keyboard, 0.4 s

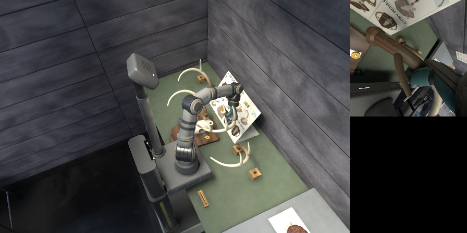R 185 1190 850, -73 54 -42, 68 58 -45, 0, tips 29 62 82, 16 34 56, 3 34 55. Base. Camera 1460, -7 79 61, 100 9 0

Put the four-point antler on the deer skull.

> a64 f29 w19 k3 e2 j2
